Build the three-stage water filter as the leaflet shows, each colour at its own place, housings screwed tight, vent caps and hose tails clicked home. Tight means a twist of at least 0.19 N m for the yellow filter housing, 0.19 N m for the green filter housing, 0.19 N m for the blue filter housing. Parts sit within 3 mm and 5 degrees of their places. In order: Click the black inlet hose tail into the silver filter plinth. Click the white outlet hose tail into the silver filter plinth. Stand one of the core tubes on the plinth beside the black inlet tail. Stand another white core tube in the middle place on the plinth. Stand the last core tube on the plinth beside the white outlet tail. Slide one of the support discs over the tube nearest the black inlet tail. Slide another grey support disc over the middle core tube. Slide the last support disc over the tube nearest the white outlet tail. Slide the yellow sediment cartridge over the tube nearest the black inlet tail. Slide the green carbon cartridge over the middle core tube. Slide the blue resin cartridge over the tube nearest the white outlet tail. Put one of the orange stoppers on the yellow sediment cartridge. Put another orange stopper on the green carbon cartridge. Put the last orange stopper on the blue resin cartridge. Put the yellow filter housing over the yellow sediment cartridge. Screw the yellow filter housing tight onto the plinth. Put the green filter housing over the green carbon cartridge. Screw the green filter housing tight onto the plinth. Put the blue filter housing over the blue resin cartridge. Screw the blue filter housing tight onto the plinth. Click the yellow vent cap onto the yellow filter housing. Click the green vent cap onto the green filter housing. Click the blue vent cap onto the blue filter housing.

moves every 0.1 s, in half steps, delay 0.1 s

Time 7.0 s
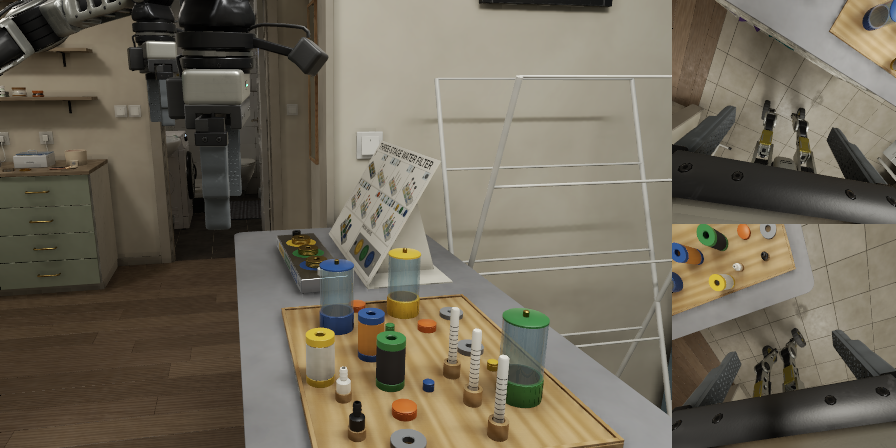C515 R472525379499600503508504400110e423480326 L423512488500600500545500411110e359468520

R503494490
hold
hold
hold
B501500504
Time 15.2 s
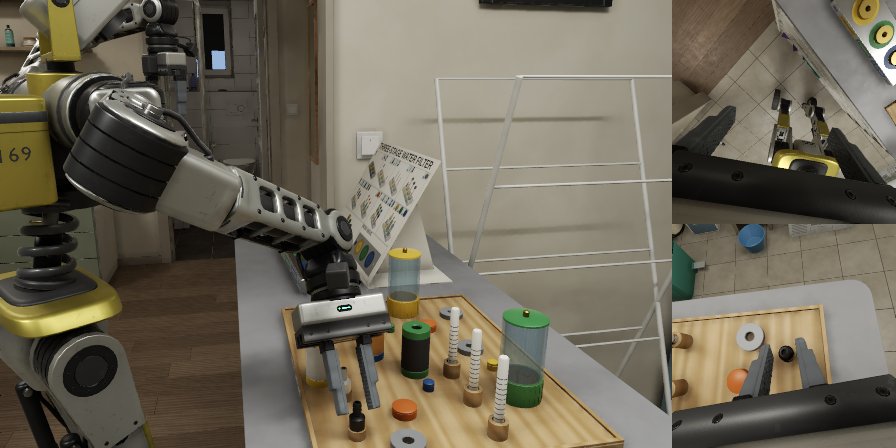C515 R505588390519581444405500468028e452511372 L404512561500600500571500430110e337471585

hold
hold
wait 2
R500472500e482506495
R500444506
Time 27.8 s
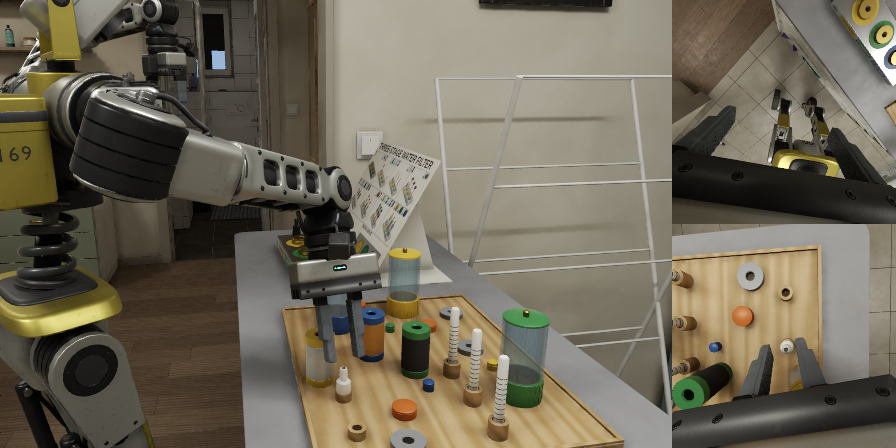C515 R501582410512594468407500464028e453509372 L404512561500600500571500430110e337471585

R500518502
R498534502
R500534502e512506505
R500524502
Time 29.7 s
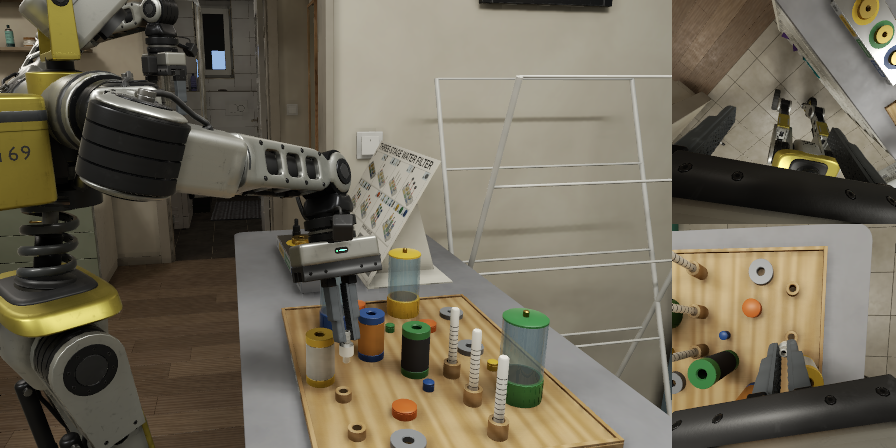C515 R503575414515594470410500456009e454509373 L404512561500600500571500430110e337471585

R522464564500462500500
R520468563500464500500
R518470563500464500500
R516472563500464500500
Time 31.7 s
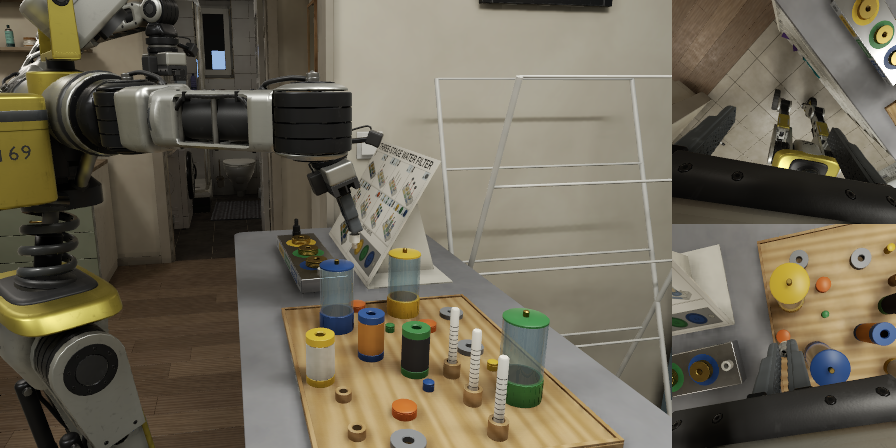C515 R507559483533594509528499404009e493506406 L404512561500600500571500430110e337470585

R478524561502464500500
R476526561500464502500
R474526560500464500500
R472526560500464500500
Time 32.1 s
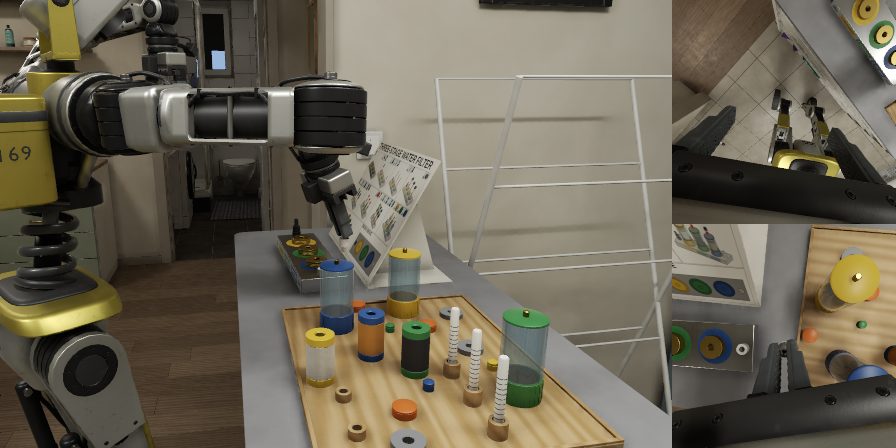C515 R502565496529594518553499415009e497505415 L404512561500600500571500430110e337471585

R468530564502466500500
R463536566502470500500
R470536554500482500500e512510561
R479532537e507508549
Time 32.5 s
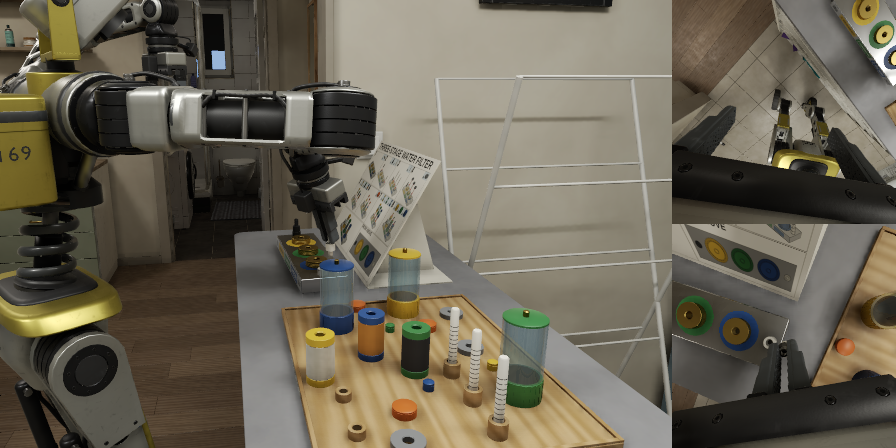C515 R495571510524594525573500432009e501508428 L404512561500600500571500430110e337471585

R489518517e502508524
R496508504e502500504
Re500500500
hold
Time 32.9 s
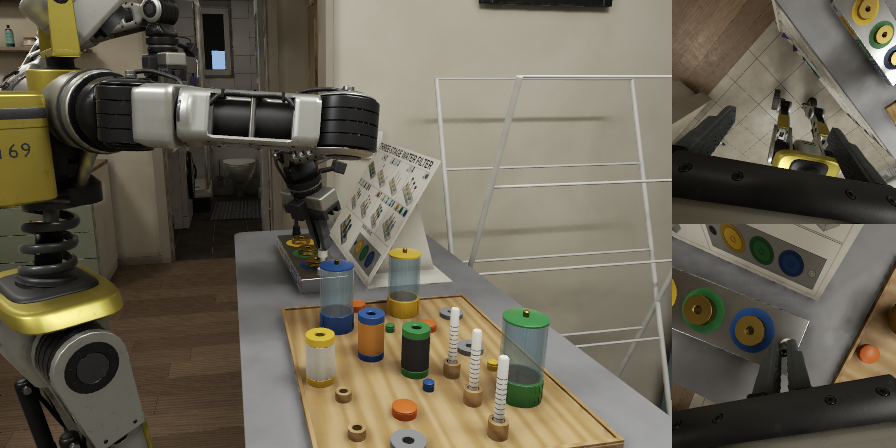C515 R492576515523594525575500434009e502509434 L404512561500600500571500430110e337470585

R500498500
R500502500
R500514500
R502528498
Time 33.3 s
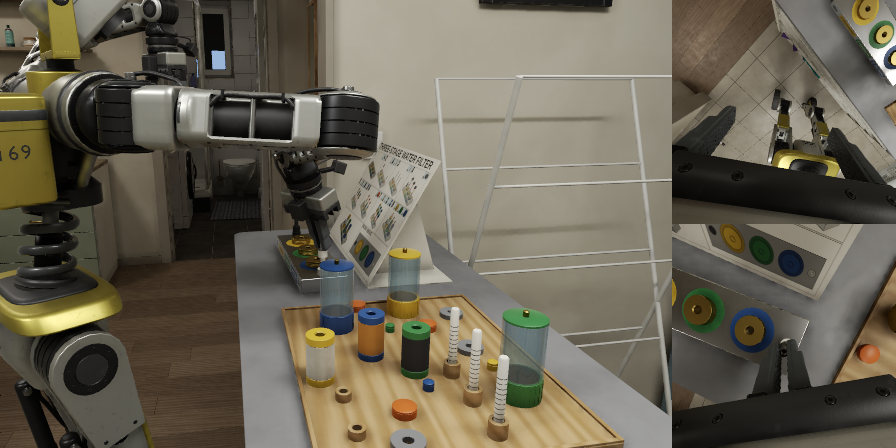C515 R492576515523594525575500434009e502509434 L404512561500600500571500430110e337470585

R500530498
R500524498
R500514500
hold
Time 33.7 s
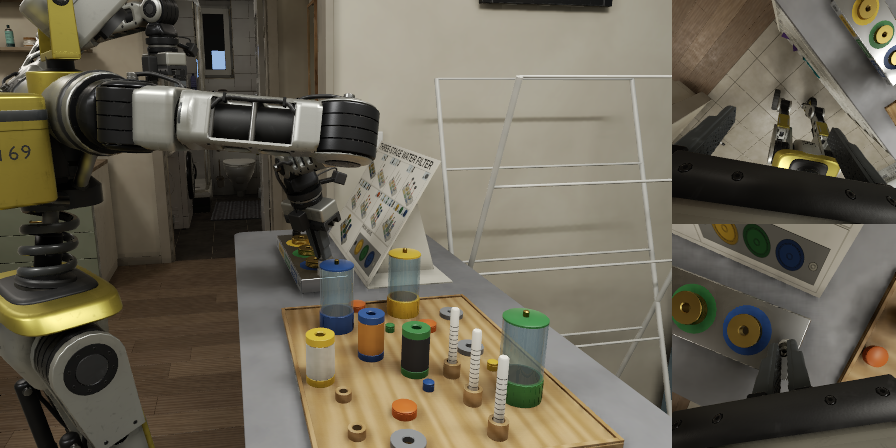C515 R492582515523594525575500434009e502512435 L404512561500600500571500430110e337470585

hold
R502510500
R502518502
R504524502
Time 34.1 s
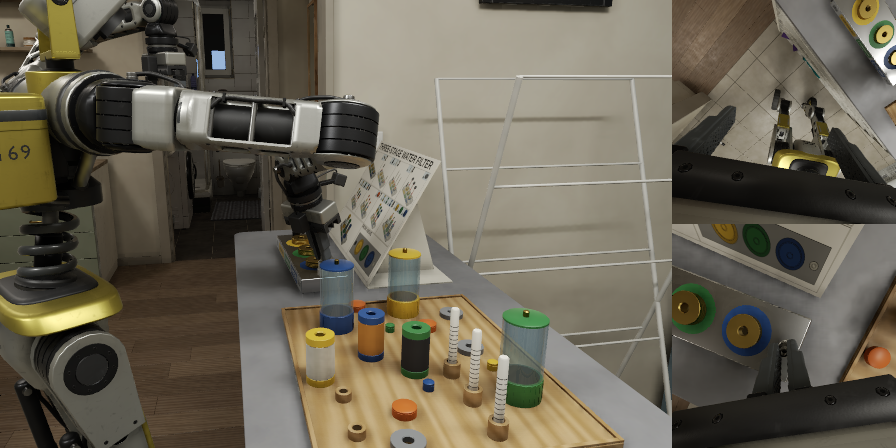C515 R492582515523594526575500434009e502512435 L403512561500600500571500430110e337470585

R506530504
hold
hold
hold
R504520502
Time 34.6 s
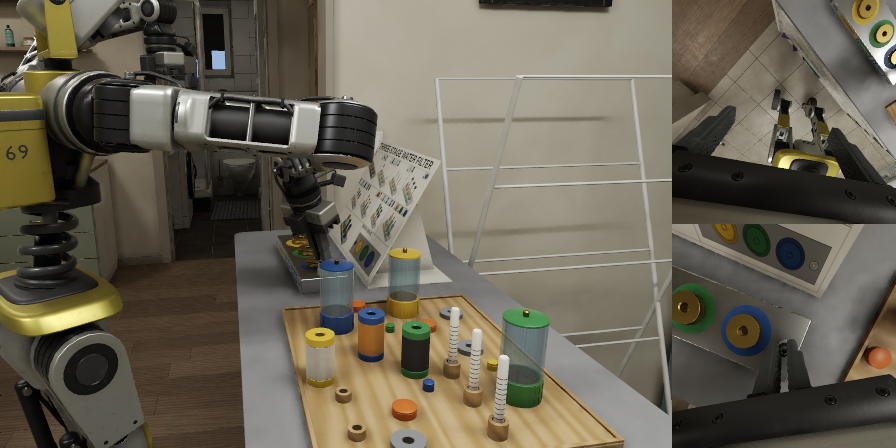C515 R492582515524594526575500434009e502512435 L403512560500600500571500430110e337470585

R502508500
R502502500
R500498500
R500496500
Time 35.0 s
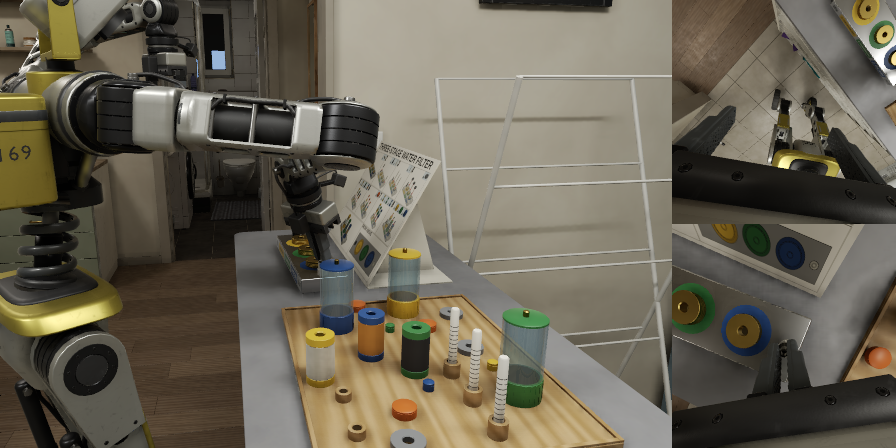C515 R492582515523594526575500434009e502512434 L404512561500600500571500430110e337471585

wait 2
R500498500500500500513
hold
R500500500
hold
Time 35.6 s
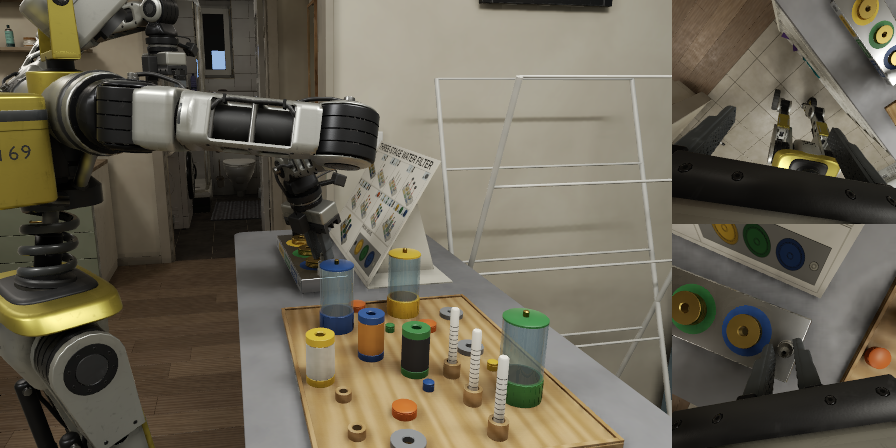C515 R492582515523594526575500434022e502512434 L404512561500600500571500430110e337470585

hold
hold
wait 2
R500480498
R502460496
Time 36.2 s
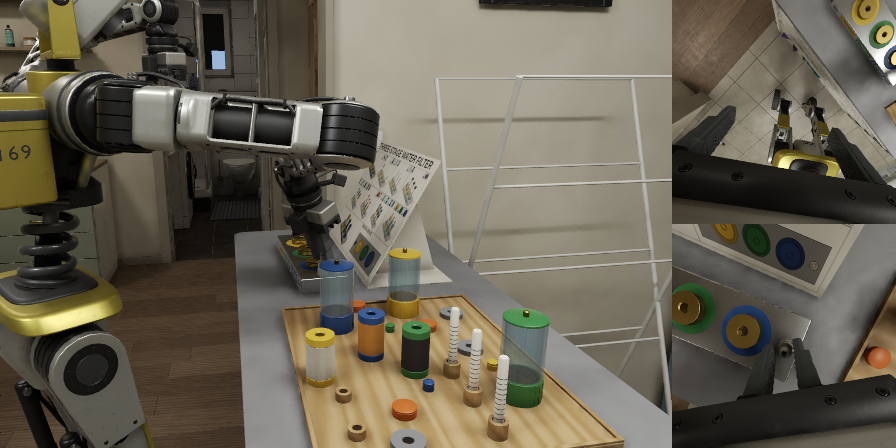C515 R492582515523594525575500434022e502512435 L404512561500600500571500430110e337470585

R511452479498508502500e500470476
R523458455496516504508
R537470430494522506500
R546480413493528508500
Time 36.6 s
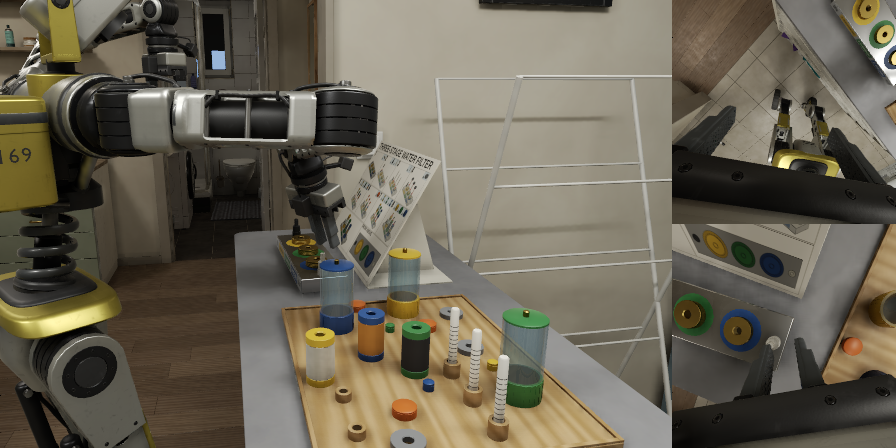C515 R496572508523595522569500428030e501507429 L404512561500600500571500430110e337471585

R551488403493532510500
R551492403493534510500
R551494403493532510500
R551494405493532512500
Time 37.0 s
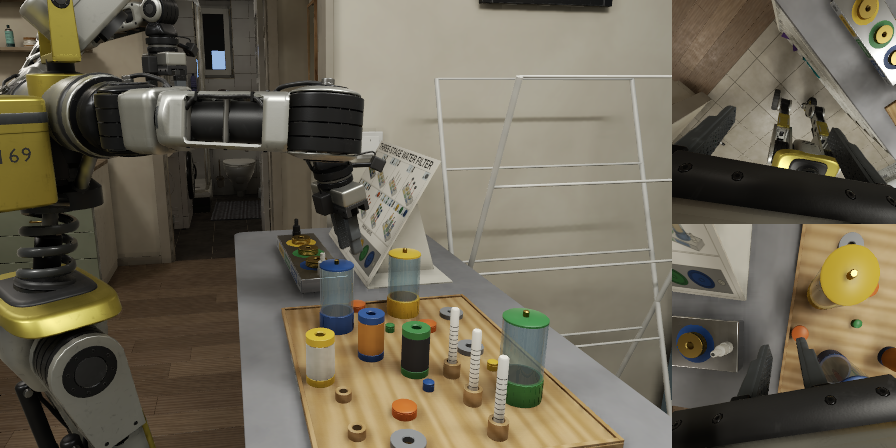C515 R507570487521597512550500413030e496507411 L404512561500600500571500430110e337471585

R551492405495532512500
R549492405495532510500
R549492403495532510500
R549492405497532512500
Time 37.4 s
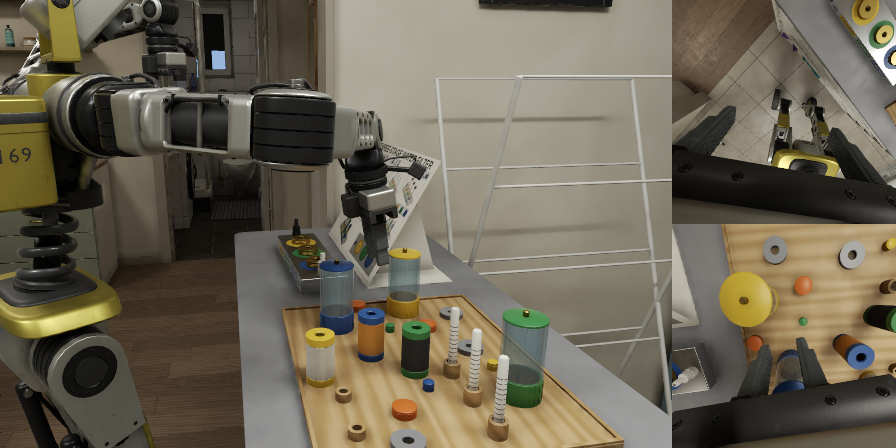C515 R518568466514599504528500404030e487507397 L404512561500600500571500430110e337471585

R548492407497532512500
R548492407497532510500
R548492407497534510500
R548492407499532510500
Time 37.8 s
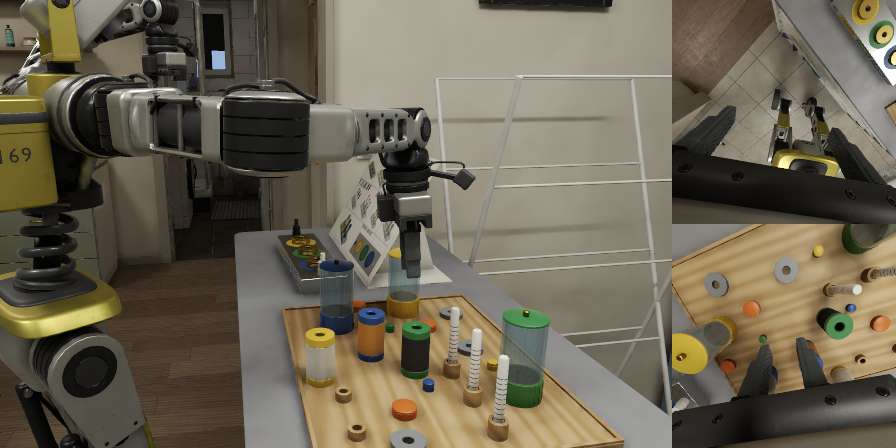C515 R529566446506600500504500400030e481508390 L404512561500600500571500430110e337471585

R546494413501526510500
R541500423500520506500
R530512446
R516522471
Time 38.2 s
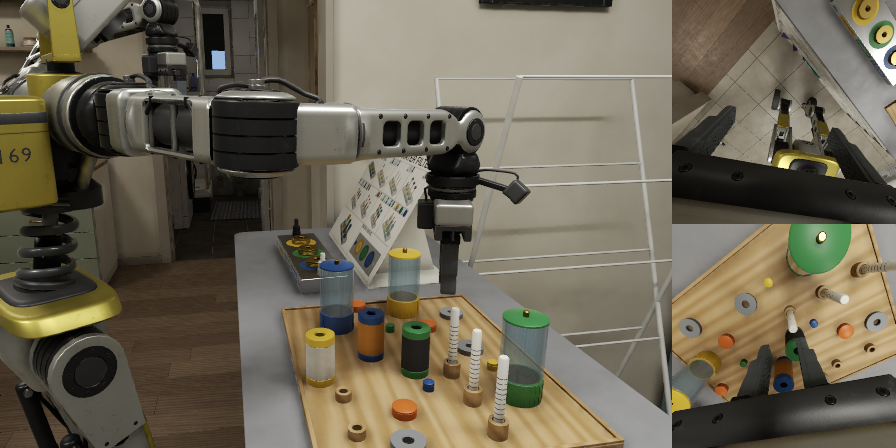C515 R538565428500600500485500401030e479507388 L404512561500600500571500430110e337471585

R507518488500500500500
hold
hold
hold
R500526500
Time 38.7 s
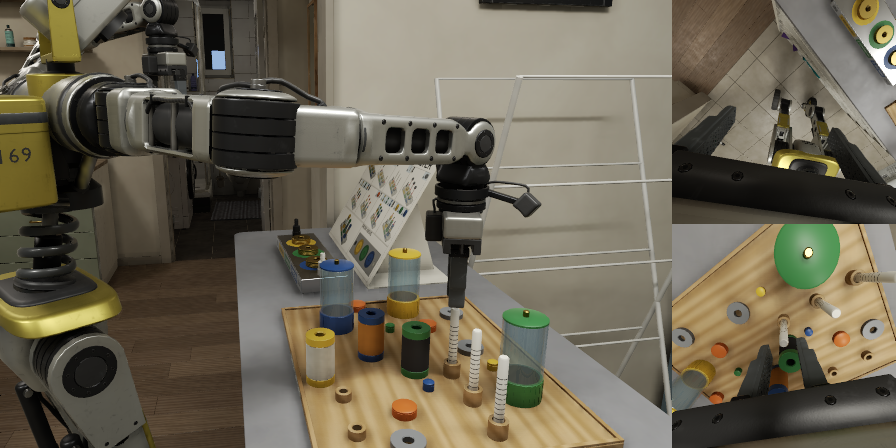C515 R540568426500600500485500401030e479507388 L404512561500600500571500430110e337471585

R500550500
R500550500
R500536500
R500518500
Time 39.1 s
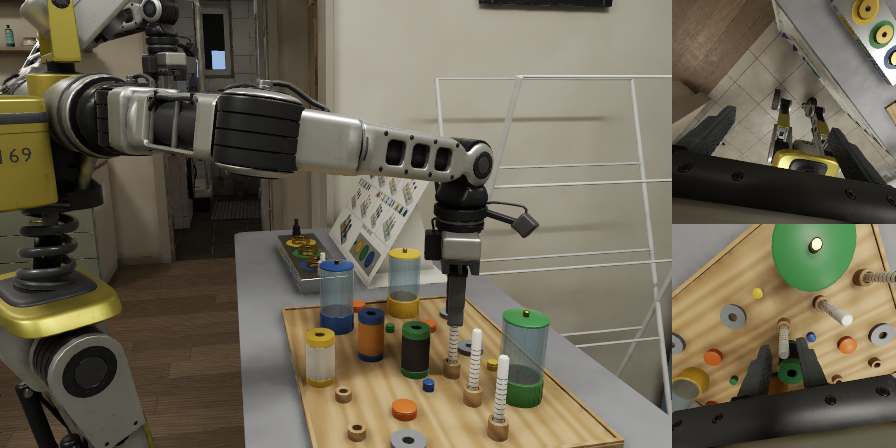C515 R540576426500600500485500401030e479508388 L404512561500600500571500430110e337471585

hold
hold
R500500500500500500477
hold
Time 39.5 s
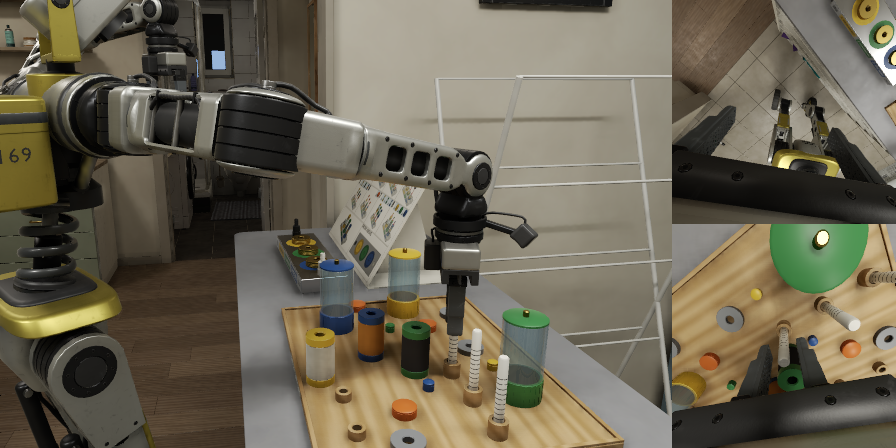C515 R540579426500600500485500401029e480508389 L404512561500600500571500430110e337471585

hold
hold
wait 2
R500472500
R498442504
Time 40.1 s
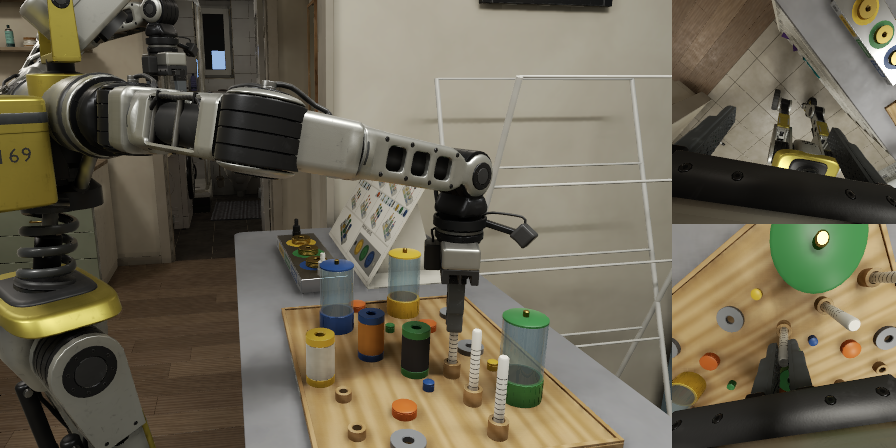C515 R540578425500600500485500401011e480508389 L404512561500600500571500430110e337471585

R490430523500494500500
R481434547500486500500
R471442568498480500500
R464450584500476502500
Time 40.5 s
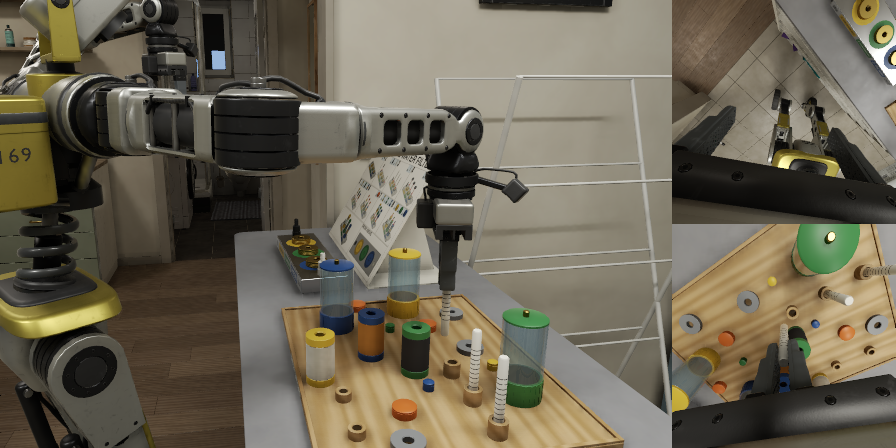C515 R537564432501600500492500400011e479507388 L404512561500600500571500430110e337471585

R462454592500474502500
R462456592500474500500
R462458592500474500500
R462458592500474502500
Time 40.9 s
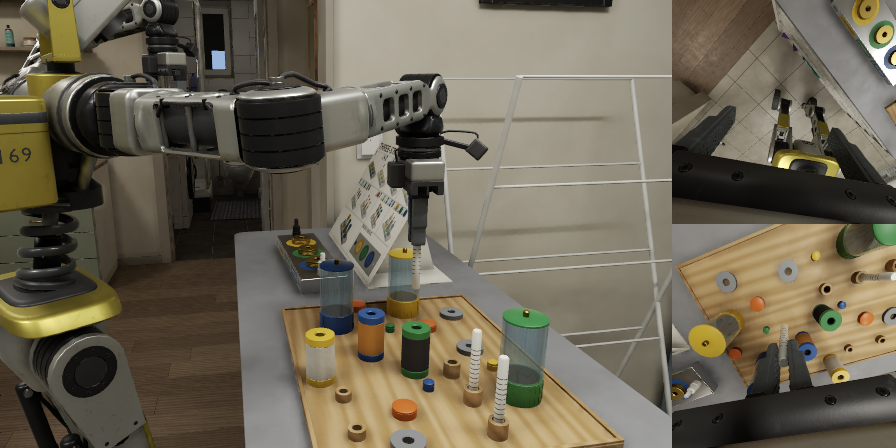C515 R528553452501600499512499401011e484507394 L404512561500600500571500430110e337471585

R462458594500474502500
R462462594502474500500e536488559
R460476593502474500500e534486562
R460494593500474500500e533488568
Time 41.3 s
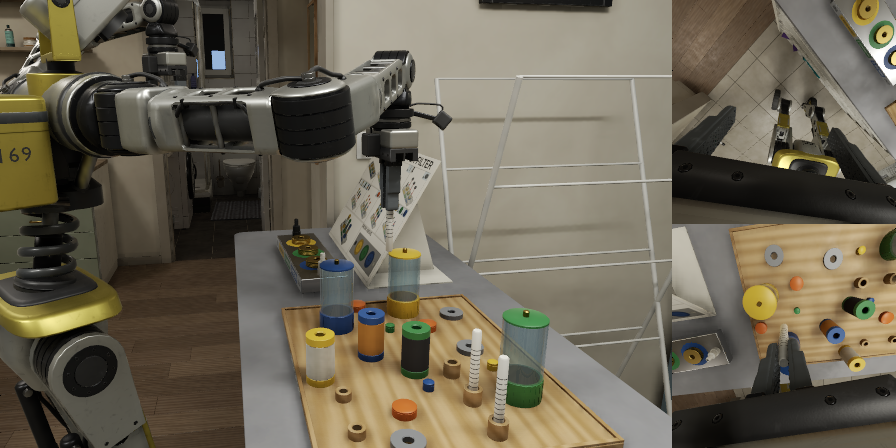C515 R521546470500600500529500404011e492505405 L404512561500600500571500430110e337471585

R459508595500474500500
R459516597502472500500
R459520599502472500500
R459520599500472500500
